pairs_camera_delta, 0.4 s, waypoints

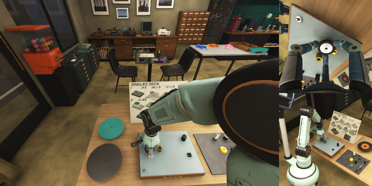R 52 293 593, 0 80 61, 1 -61 80, 45, tips 0 -28 146, 27 16 146, -28 17 146. Base. Camera 681, 0 -79 -61

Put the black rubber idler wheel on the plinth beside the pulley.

position x=+0 y=+11 z=+8 grip=-14 thumb thumb_x=+0 thumb_y=+2 thumb_z=-1 index index_x=-2 index_y=-2 index_z=-1 middle middle_x=+2 middle_y=-1 middle_z=-1
